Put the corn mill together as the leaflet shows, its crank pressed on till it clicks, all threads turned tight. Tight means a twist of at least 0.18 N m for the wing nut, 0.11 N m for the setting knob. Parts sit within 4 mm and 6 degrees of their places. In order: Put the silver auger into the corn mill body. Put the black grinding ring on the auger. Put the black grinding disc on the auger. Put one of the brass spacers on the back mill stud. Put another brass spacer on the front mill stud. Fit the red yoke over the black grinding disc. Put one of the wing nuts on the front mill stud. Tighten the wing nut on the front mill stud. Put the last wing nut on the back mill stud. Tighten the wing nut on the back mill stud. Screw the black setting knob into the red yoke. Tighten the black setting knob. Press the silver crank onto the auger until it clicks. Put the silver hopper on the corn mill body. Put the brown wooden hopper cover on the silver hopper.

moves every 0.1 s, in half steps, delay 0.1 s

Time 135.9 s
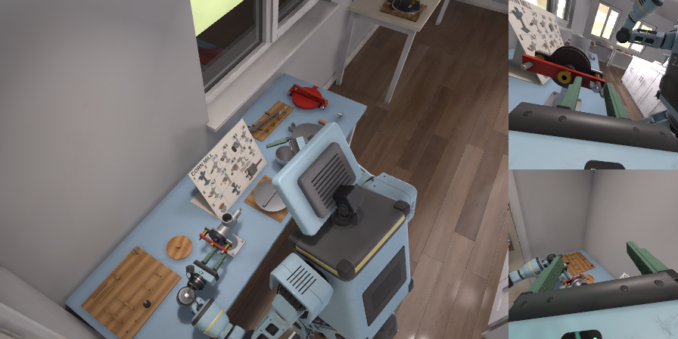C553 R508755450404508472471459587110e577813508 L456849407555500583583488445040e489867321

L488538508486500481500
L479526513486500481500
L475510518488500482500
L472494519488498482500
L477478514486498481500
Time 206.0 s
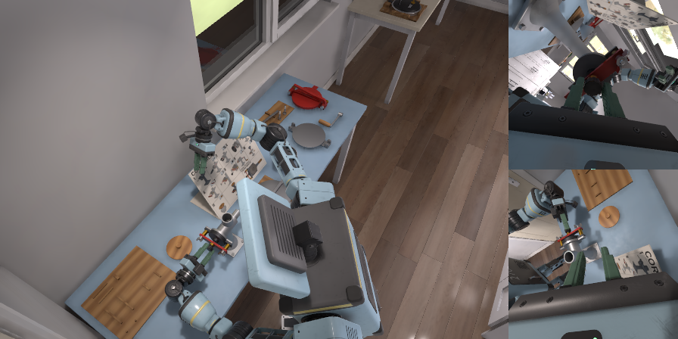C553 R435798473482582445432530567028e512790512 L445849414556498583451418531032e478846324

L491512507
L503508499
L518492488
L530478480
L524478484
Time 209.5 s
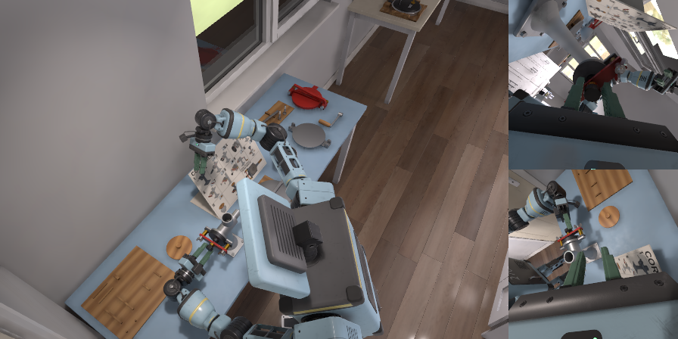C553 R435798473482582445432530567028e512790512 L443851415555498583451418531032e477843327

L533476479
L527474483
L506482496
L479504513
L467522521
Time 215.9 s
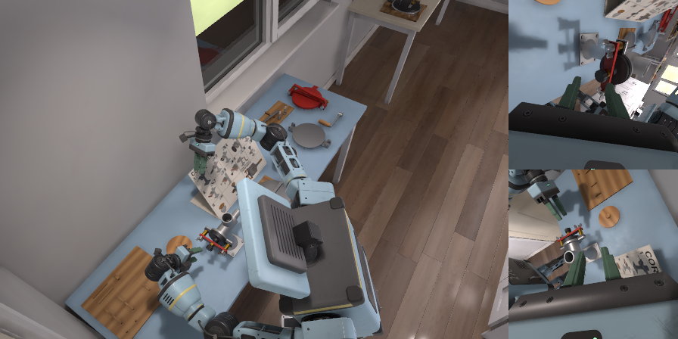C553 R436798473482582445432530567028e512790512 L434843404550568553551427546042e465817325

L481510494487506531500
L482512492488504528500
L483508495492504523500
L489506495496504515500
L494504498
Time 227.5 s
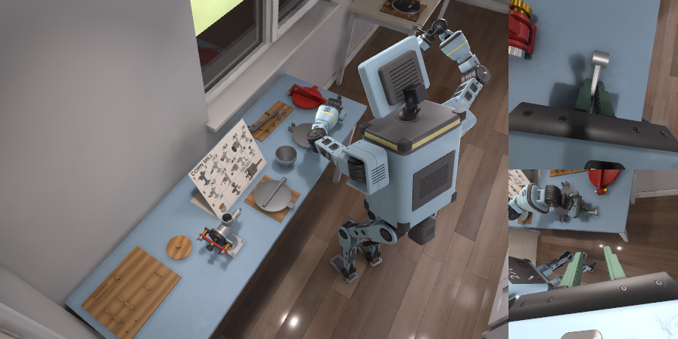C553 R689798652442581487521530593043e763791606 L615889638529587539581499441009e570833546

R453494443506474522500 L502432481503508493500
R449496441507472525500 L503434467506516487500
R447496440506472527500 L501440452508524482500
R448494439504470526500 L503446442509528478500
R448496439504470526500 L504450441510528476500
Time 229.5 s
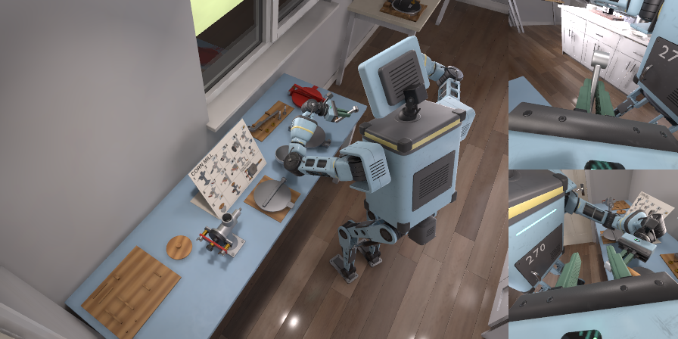C553 R634796590444528422418486555046e738803621 L614828586597523502501502400009e542843516

R449500448504468521500e407514519 L493446440514526473500
R449500448505468519500 L491448440512526472500
R450500448506470518500 L491448440511526474500
R452502454506472518500 L489454443510524476500
R465500465505480513500 L493464456509518480500
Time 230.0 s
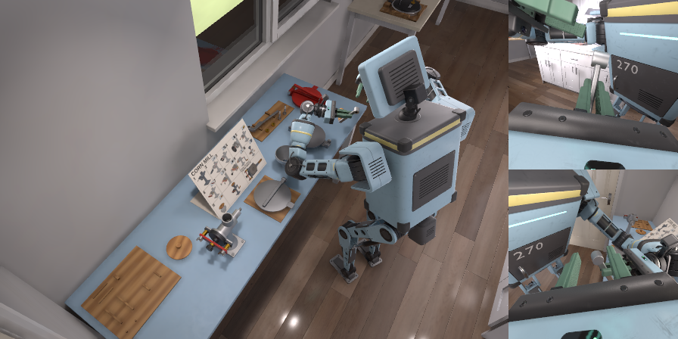C553 R620797576464523409409469528046e713807626 L611815570598500480480516403009e544847513

R477500477503486508500 L495478472506510487500
R491500490 L497488486502506494500
R497500497499498502500 L500496496
hold
hold
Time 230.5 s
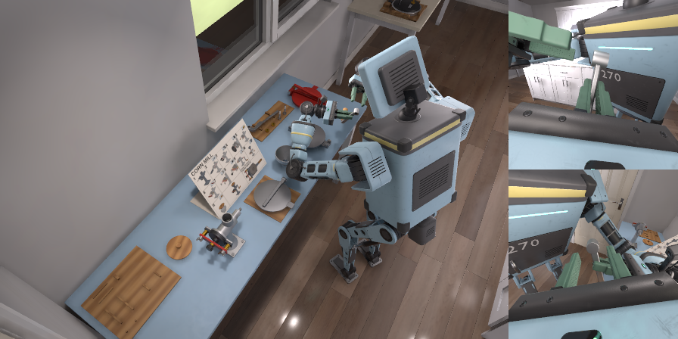C553 R614797571474523406409462516046e702809625 L609809563595491470473523407009e545849512

R499504493
R497508481500502500500
R492514468
R489518459502502501500e492502499
R488516458e490502498
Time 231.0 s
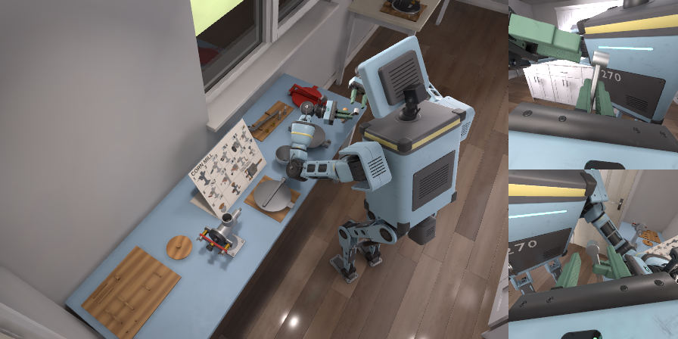C553 R614798568473523406409462517046e701810625 L609809563595491470473523407009e545849512

R489510465e490502498
R492508477e492504499
R497504486e496502500
Re500502500
hold
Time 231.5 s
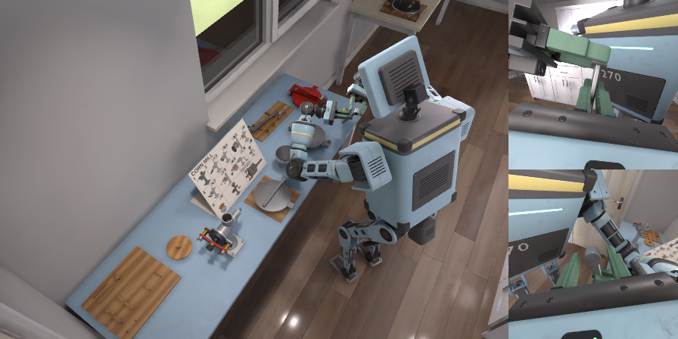C553 R611801559472523407409461517046e699810625 L609809563595491470473523407009e545849512

R500500500
hold
R500500500500500500460
R500500500499500502460
R500500500499500502461
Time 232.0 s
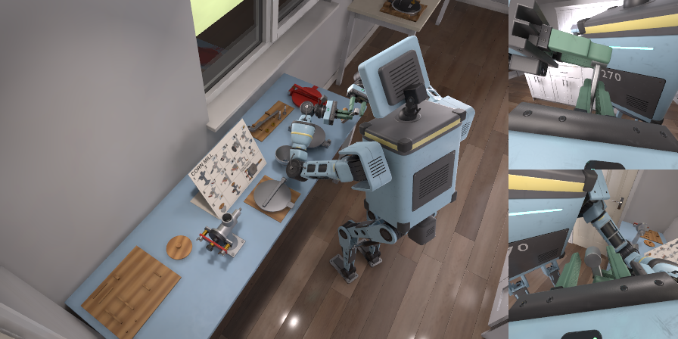C553 R611801559472523407409461517039e699810624 L609809563595491470473523407009e545849512

hold
hold
hold
L500500500501500498522
hold
hold
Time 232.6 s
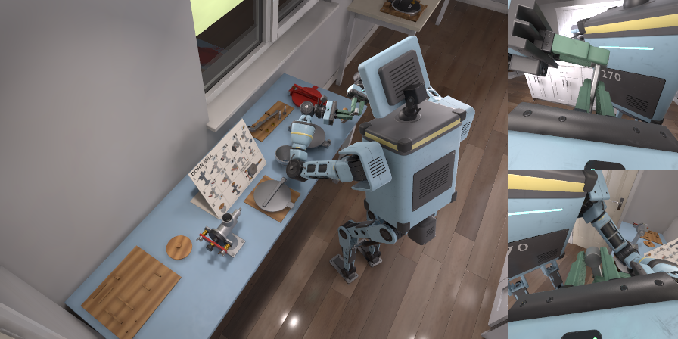C553 R611801559472523407410461517025e699811624 L609809563595491470473523407010e545849512

R500498500500500500500
hold
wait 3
L488500503
L473502508
L453504513499498502500
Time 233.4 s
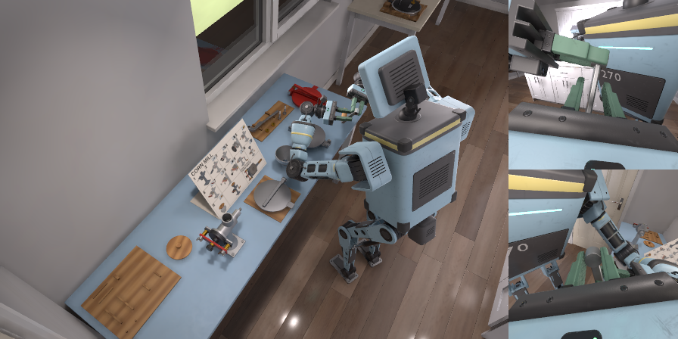C553 R611801559472523407410461517025e699811624 L609809564595491470473523407031e545849512

L438504517499496502500
R500500500 L435500514501490503500
L442498508500482504500
L450494500499474508500
L457490495498468510500
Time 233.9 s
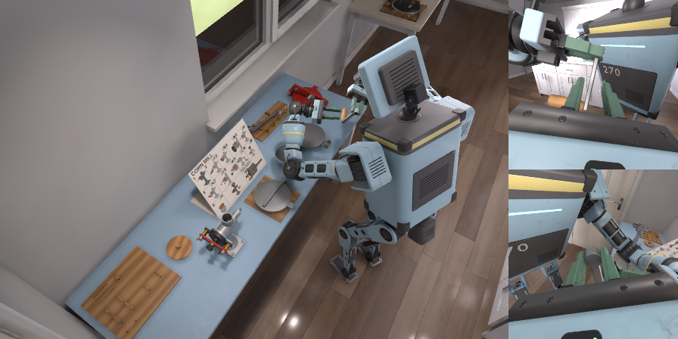C553 R611801559472523407410461517025e699811624 L594810567597493478480523405031e540846509

L460486492498466510500
L460488492499466508500
L460488492499466508500
L457488493500464511500
L456488492500464511500
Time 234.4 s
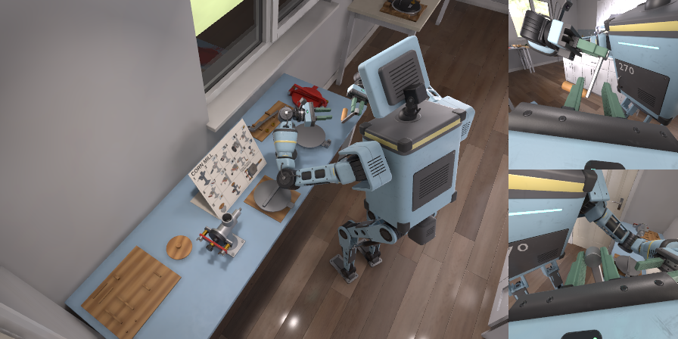C553 R611801559472523407410461517025e699811624 L584807565600500505505520402031e532842492

L456488490499464508500
L458486491499466508500
L456486490498466510500
L454488491498464510500
L452488490498464510500
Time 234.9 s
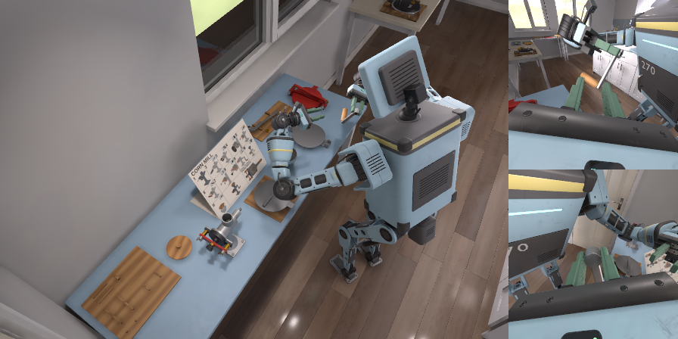C553 R611801559472523407410461517025e699811624 L571803563591511540537521410031e527835474

L453488488501466509500
L453488488501466509500
L455488489499466508500
L458488491499468508500
L468492493499476506500
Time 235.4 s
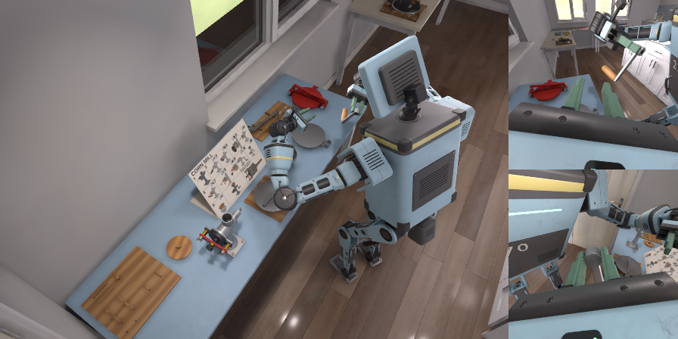C553 R611801559472523407410461517025e699811624 L559800560572518567562525426031e525824455

L480494496498486506500
L490496498499494502500
hold
L500502500500500500500
hold
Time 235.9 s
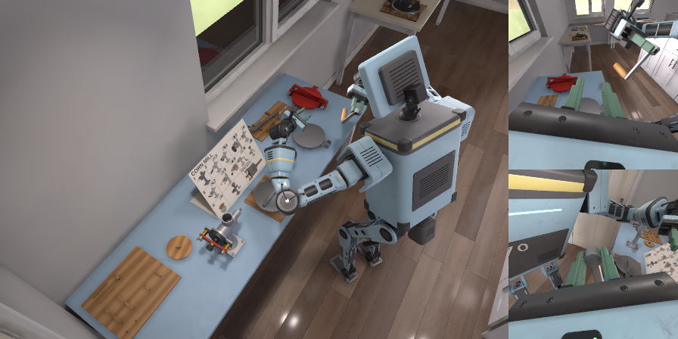C553 R611801559472523407410461517025e699811624 L554798559562521575570527434031e526819448

hold
B500502501
B499504502
B498507503
B498510504
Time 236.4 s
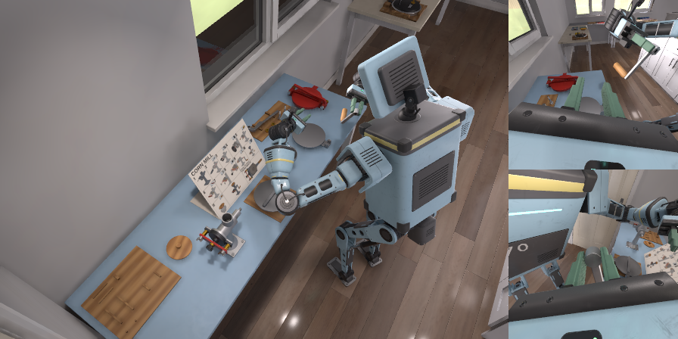C553 R610801558473523407410461517025e698811624 L553798558562521575570527434031e525819447

B497513506
B496515508
B496518509
B496521510
B495523511
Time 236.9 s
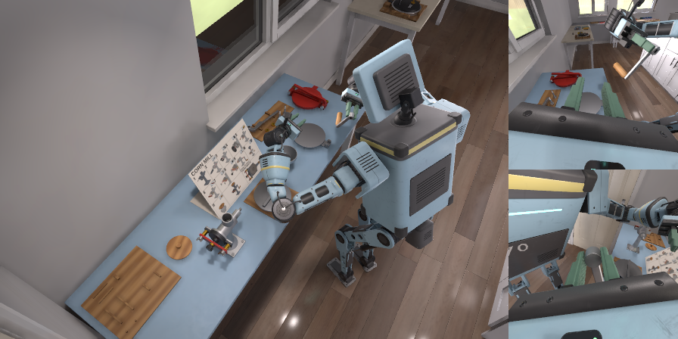C553 R603801551475523406409461515025e689811620 L546798549560521577572527436031e521819438

L498500499 B494525512
B493528513
B493530514
B493532515
B492533516
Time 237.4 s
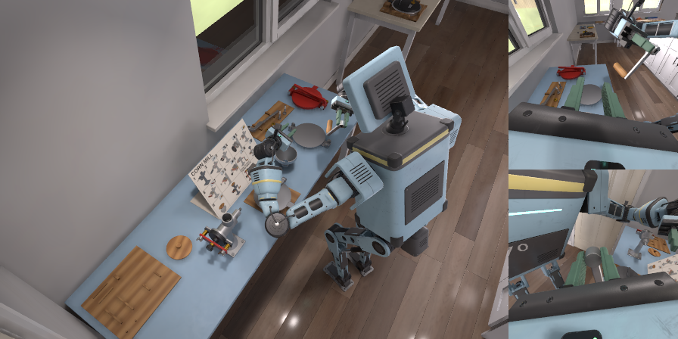C553 R589801537480523405409461510025e674811611 L533798533556521580575527440031e514819422

B492535517
B491536517
B491537518
B491538518
B491539519
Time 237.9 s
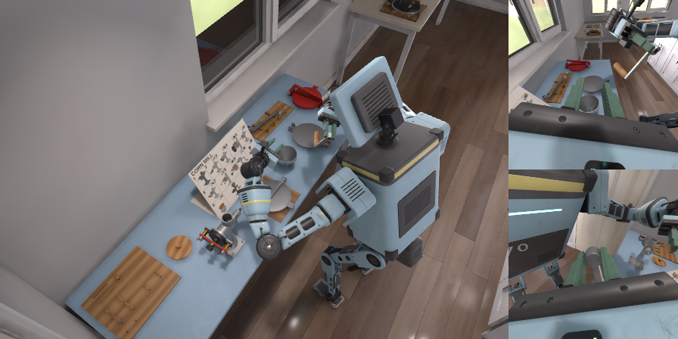C553 R573801518486523404408461504025e653811597 L517798510551521583579527445031e506819399

B491540519
B490540519
B490540519
B491540519
B491540519
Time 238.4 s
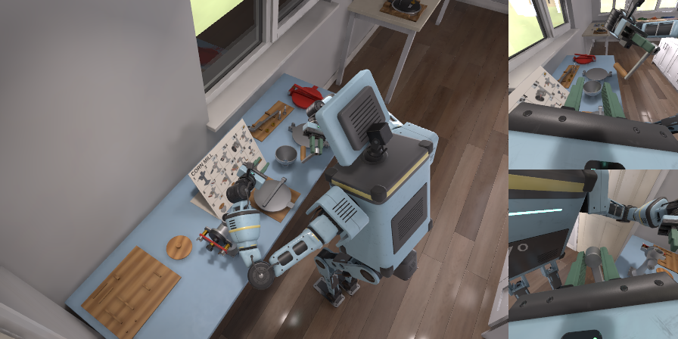C553 R557801496493523403408461498025e631811581 L501798484545521587583527451031e498819372

B491539519
B491539518
B491538518
B491537517
B491535517
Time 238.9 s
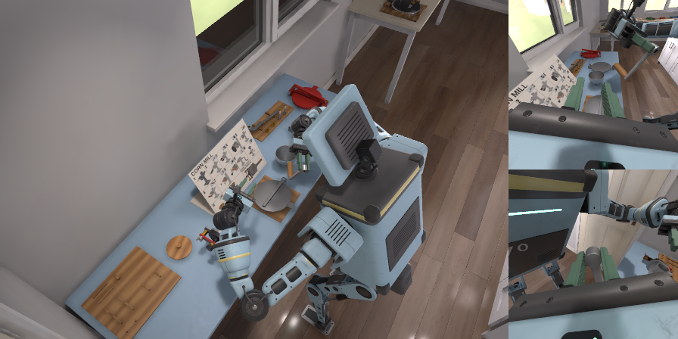C553 R542801473500523403408461491025e610811563 L487798458539521590586527456031e492819346

B492533516
B493532515
B493530514
B493528514
B494526513
